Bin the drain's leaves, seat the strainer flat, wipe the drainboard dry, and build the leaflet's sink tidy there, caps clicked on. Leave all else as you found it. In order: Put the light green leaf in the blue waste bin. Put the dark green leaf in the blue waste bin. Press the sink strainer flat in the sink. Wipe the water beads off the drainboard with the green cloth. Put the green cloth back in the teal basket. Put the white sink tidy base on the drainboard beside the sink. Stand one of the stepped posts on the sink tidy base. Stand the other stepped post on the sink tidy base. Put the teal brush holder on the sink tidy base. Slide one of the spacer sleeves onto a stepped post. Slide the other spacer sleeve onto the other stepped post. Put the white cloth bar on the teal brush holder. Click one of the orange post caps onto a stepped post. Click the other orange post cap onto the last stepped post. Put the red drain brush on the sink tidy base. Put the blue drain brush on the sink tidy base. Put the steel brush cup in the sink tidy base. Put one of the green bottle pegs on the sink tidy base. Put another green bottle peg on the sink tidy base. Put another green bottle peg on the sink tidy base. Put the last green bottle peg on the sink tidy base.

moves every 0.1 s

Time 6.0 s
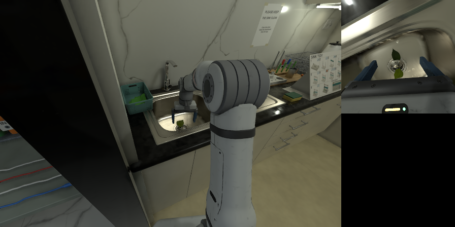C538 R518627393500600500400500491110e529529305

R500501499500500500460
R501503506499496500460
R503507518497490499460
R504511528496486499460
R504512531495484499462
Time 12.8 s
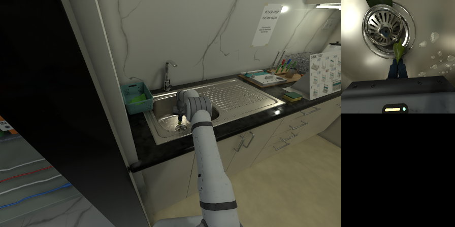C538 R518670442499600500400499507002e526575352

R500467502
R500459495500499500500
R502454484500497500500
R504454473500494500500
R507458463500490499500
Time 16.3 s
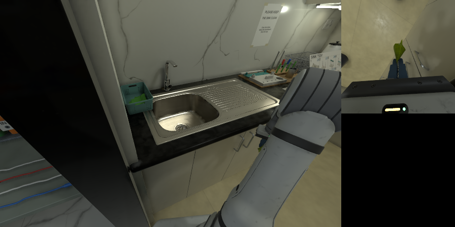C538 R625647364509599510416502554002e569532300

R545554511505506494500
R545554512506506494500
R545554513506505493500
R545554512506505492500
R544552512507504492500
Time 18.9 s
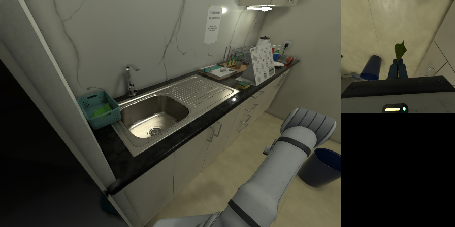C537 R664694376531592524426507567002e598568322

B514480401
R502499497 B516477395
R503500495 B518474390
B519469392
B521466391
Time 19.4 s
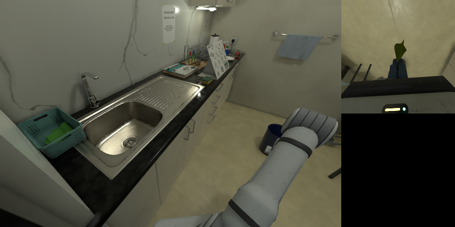C538 R665693374531592524427507567002e598567321

B521463389
R500498498 B525460391
B527456395
B524454398
B527451403
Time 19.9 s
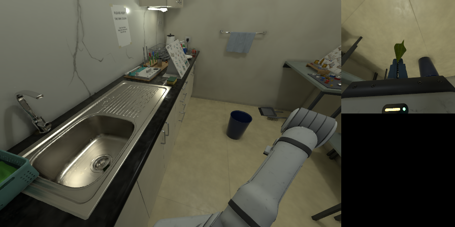C537 R665693376531592525426507567002e598568321

B526448408
B523447414
R500498498 B525443424
R502502499 B522442433
B514440447
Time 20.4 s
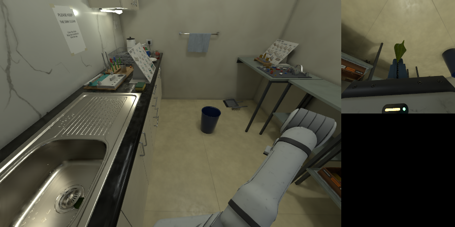C537 R666691379531591526426506568002e599568325

R499505509 B508437475
B503439490
R499497500 B499438500
R500502501
B499437509
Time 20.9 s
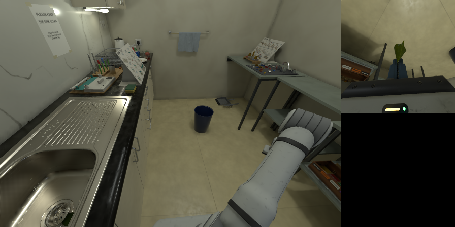C537 R665693380531592525426507567002e600569325

B503437502
B510438503
B517438507
B523438509
B529439511
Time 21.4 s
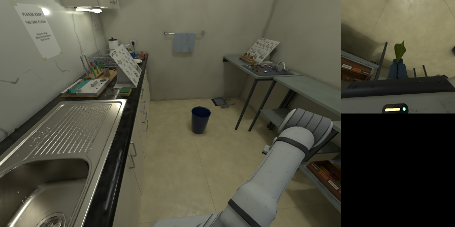C537 R665693379531592524426507567002e600569323

B534439511
B538440510
R499500500 B542440510
B546441509
B549441509
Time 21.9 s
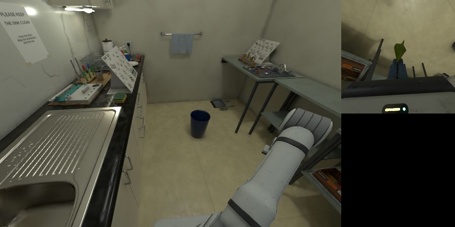C537 R664693379531592524426507567002e600569322

B552442508
B555442508
B556443507
B557443507
B557444507
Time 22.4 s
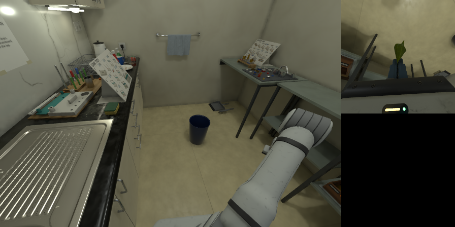C537 R664693379531592524426507567002e600569322

B557444507
B556445507
B554445508
B552445508
B550446509
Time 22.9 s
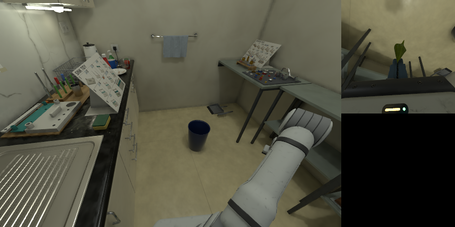C537 R664693379531592524426507567002e600569322

B547446509
B544446510
B540446511
B535446511
B530446512
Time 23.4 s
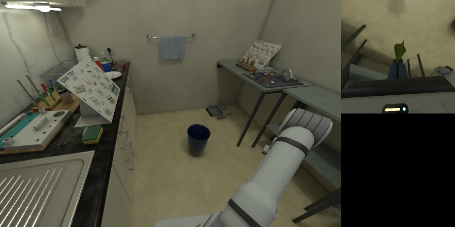C537 R664693379531592524426507567002e600569323

B525446514
B520446515
B515446516
hold
B508446524
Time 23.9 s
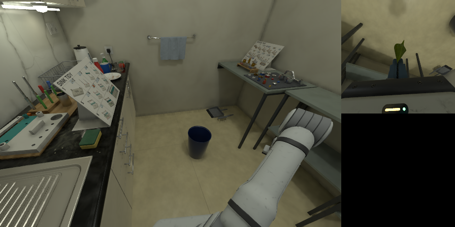C537 R664693379531592525426507567002e600569324

R499499501500499500500 B510446528
B515446541
B519447561
R499500501 B522448582
R499501501 B525449599
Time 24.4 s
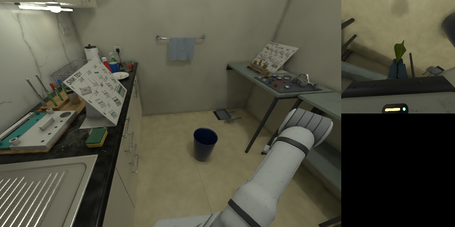C537 R664693380531592525426507567002e601569323

R498500502 B528451613
B529452623
B529454632
R499500500 B528457638
B527460642
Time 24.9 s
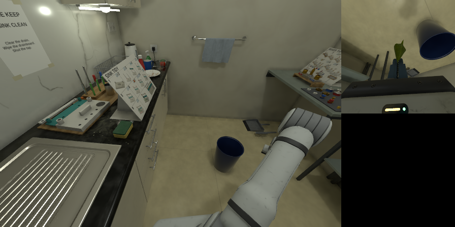C537 R664693380531592525426507567002e602569322

R499500501 B525462642
B522466638
B519469631
B515471623
R500500499 B512475609
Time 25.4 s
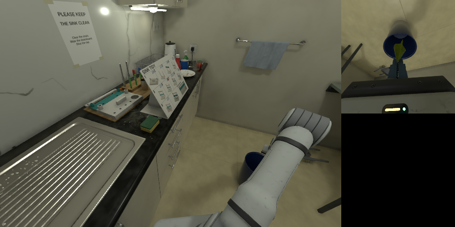C537 R664693380531592525426507567002e601569323

B509477596
R500500499 B506479581
R500500499 B502480562
hold
R501500499
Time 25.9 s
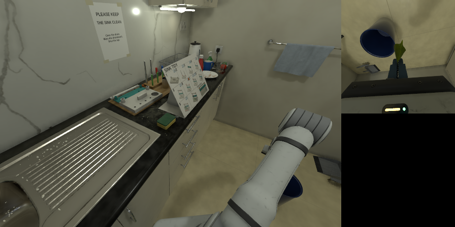C537 R664693380531592525426507567002e600569325

R501500499
R501500498
hold
hold
hold
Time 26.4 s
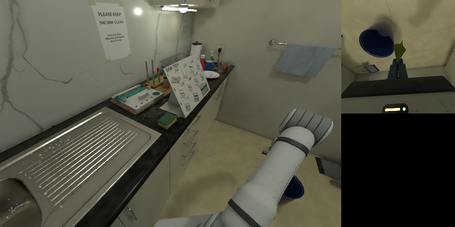C537 R664693379531592525426507567002e600568324

R510508500 B500500500
R522517499501501500500
R532527499502503499500
R536529499504505497500
R539532500504506496500
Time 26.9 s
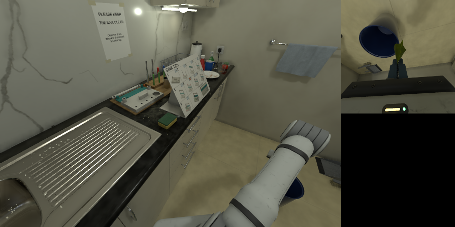C537 R678705379534590526430506571002e607581325

R540533500505507496500
R540533499505507496500
R538535499505507496500
R535537498505506497500
R532540497505506497500
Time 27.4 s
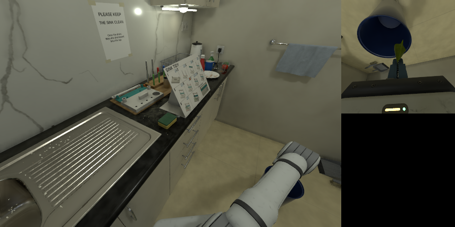C537 R698724378542586529439503579002e617606324

R528542494505507496500
R524544491504507496500
R521543489504506496500
R519542488504506497500
R515535489503504498500
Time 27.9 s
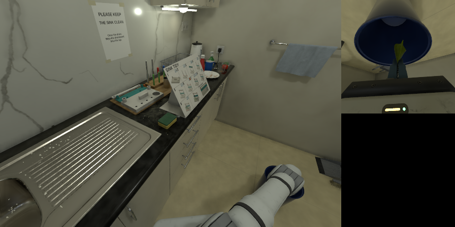C537 R710747373549582529449500586002e619638319

R510526492
R505513496
hold
hold
R500500500
hold
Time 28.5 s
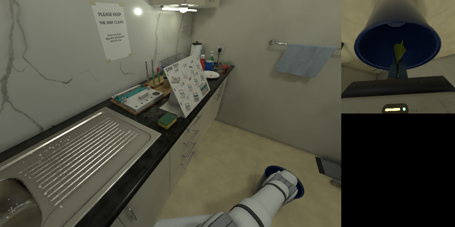C537 R712752372550581530449500586002e617650316

R500500500500500500533
hold
hold
hold
hold
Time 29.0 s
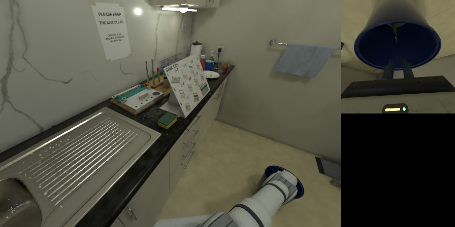C537 R712752372550581530449500586025e617650316

hold
hold
hold
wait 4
R500499501
hold
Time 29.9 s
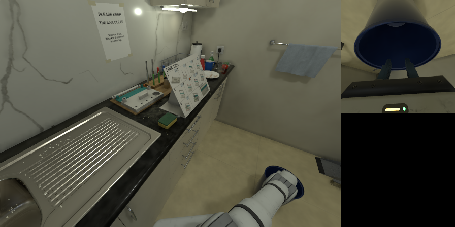C537 R712752372550581530449500586035e617650316

R500500501
hold
hold
R488491502499500502500
R473481504497499505525
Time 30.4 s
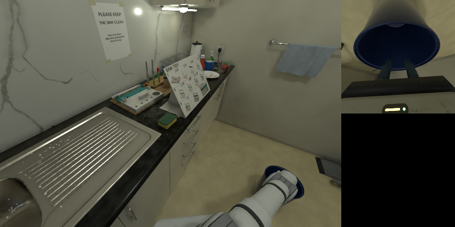C537 R710751372549582529449500586035e617646317

R458469505495498508500
R447465504494498510500
R442460502494499510500
R441460498494499511500
R441460493493499511500
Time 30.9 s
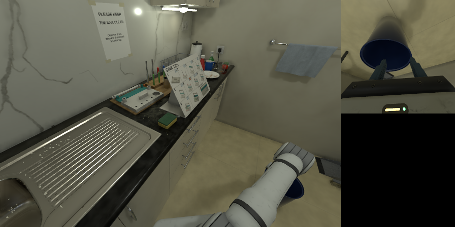C537 R684732373535591522447500585060e615606326

R441460490493498510500
R441460490494498510500
R441460489494499510500
R441459489494498509500
R442459489494497509500
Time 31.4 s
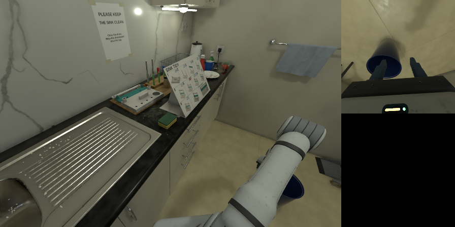C537 R653710368519597513444500583060e603575327

R442459490494497509500
R442459490494497508500
R441459490495497508500
R441460490495496508500
R442460490495495506500
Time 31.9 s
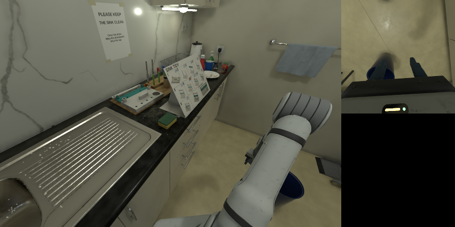C537 R622688362506600504439500579060e584551322

R443459490496494505500
R443458490497494504500
R443459491498493503500
R443459491499492502500
R443459491499491501500
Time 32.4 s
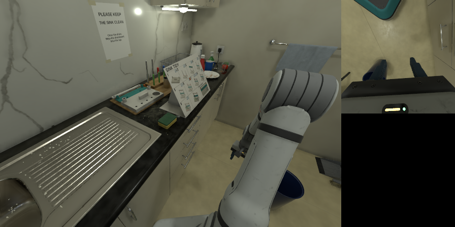C537 R592667357501600500430500571060e562533310

R443459492500490501500
R443460492500489501500
R443460491499488501500
R443460491499487501500
R443460491500486501500
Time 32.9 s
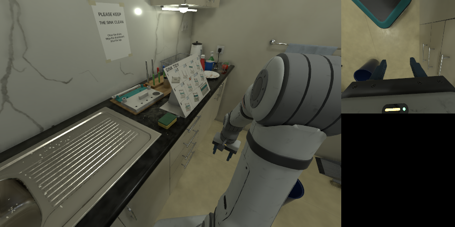C537 R562645352501600500417501555060e542521288

R443460491500485501500
R442460492499484501500
R442460492499484501500
R443461492500483501500
R442462491500482501500
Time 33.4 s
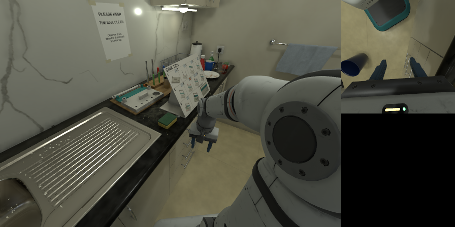C537 R532624348501600501404501529060e535519267

R440466490499481501500
R438471487499480501500
R436480482499479501500
R435488478499478501500
R436494472499478501500
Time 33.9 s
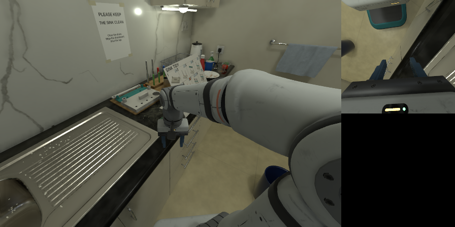C537 R499611339501600500400501492060e538519262

R438497467500478501500
R440499464500478501500
R441500462499479501500
R441500460499480501500
R441499460499481501500
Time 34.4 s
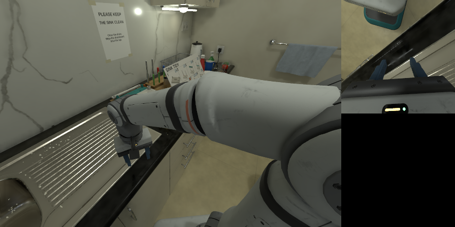C537 R467610320501600501411502454060e536519266

R442500460498482501500
R442500460498483500500
R442500459498484500500
R442500458498486500500
R442501459498488500500
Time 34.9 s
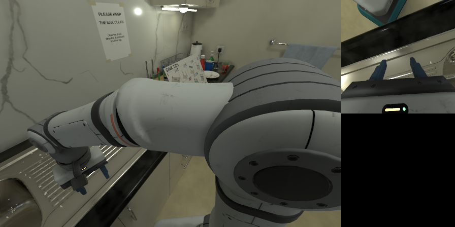C537 R437610298502600499429501430060e519520272

R442501459498489500500
R442501459498490500500
R442501459498491500500
R443504459499492499500
R443509460499493499500
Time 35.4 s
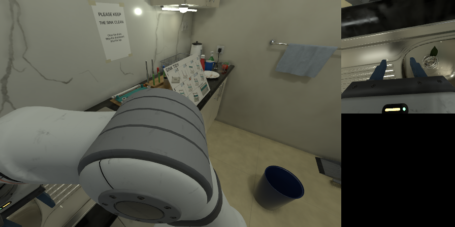C537 R407611277504600498442501419060e494528270

R443517464498494499500
R443525469498496499500
R443532474
R444536477499499499500
R445536480498500499500
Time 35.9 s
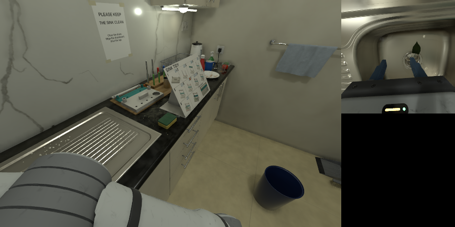C537 R377624261507600497447501415060e464548265

R449535481498500499500
R459528485
R471521489499500500500
R484511494
hold
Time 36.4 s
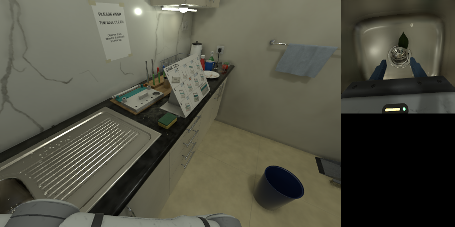C537 R358637254509599494447500415060e446574262

hold
hold
R504513493499502498500
R509527485497504496500
R512539479495506494500
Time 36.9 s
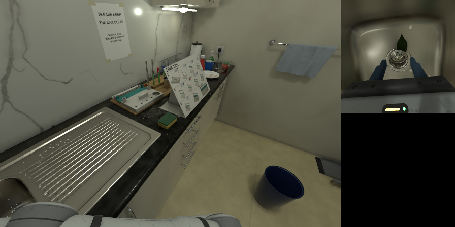C537 R360643250512599492445500417060e445574261

R513543478494507494500
R511545482496506495500
R507541488497503497500
R503532494
R501523498
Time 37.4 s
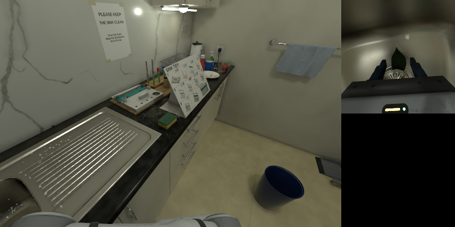C537 R365664243518597484438499421060e443580259

R500517500500500500500
R500514500
R500507500
hold
hold
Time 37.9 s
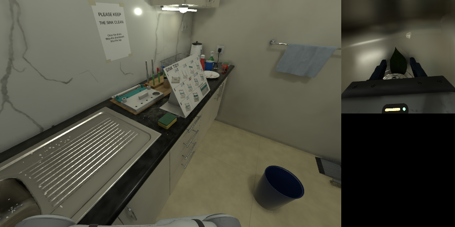C537 R364670242518597485438499421060e442583259

R500502500500500500460
R500502500500500500460
R501502500500500500460
hold
R499501498499500500460
R499501498499500500490
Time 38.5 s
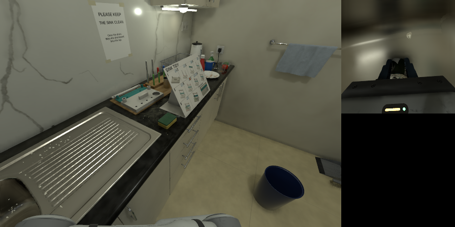C537 R365670243519597485438500421028e442583258

R500501499499500500490
R500501500500500500490
R500501500500500500490
R499501499500500500490
R500501499499500500490
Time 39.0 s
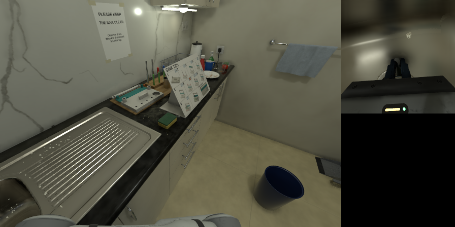C537 R365670243519597485438500421011e442583258

R500501500499500500494
R500501500500500500495
hold
hold
hold
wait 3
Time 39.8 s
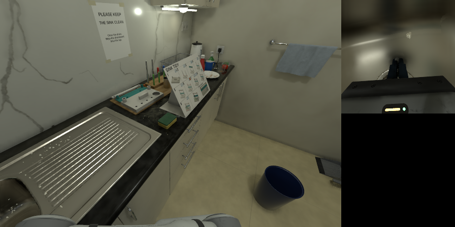C537 R365670243519597485438499421003e442583259

hold
hold
hold
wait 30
R508498493495500494500
R516495486490500489500
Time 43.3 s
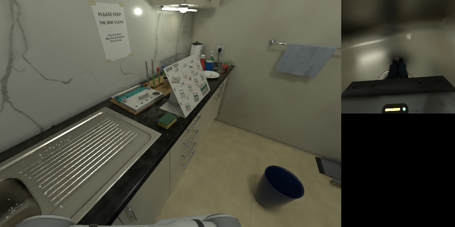C537 R366670241522596482438500421003e441584259

R516488487490500489500
R513481491493500492500
R505473497498500497500
R497466503502500502500
R489458509506500508500
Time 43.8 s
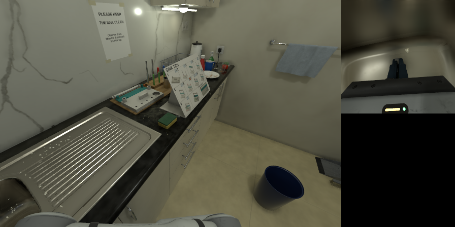C537 R370658238531592474438499422003e442582259

R485452514509500512500
R488449518511498513500
R492450520511495513500
R496458518509495511500
R499469514507495509500
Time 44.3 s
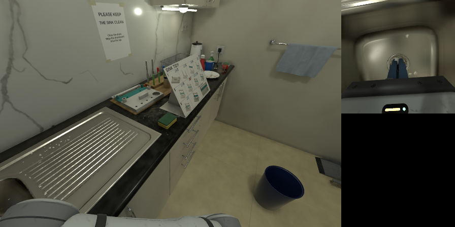C537 R365633247510599492442499418003e451564259

R500484508504497505500
hold
R500500500
hold
R502498501
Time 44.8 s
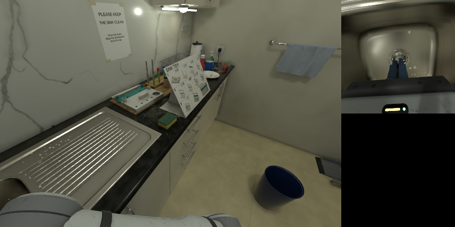C537 R365629249506600495445499417003e454561259

R512494508
R524487516501501501500
R538479524
R547475529501502501500
R552473532501503501500
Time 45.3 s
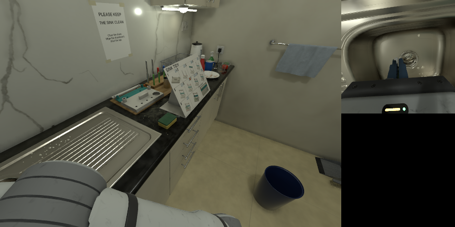C537 R380621259504600496443499418003e469544264

R553473532501503501500
R553475534501503500500
R554477536501504500500
R555483537501506500500
R555489538501507500500
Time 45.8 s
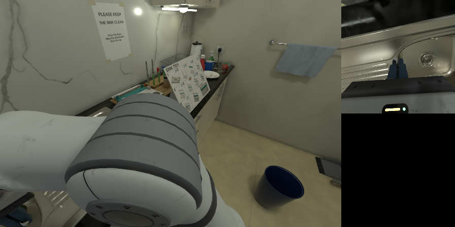C537 R408609277502600498437499422003e497526270

R555494539501508500500
R555497540501509500500
R555499540501510500500
R555500540501511499500
R556499540501513499500
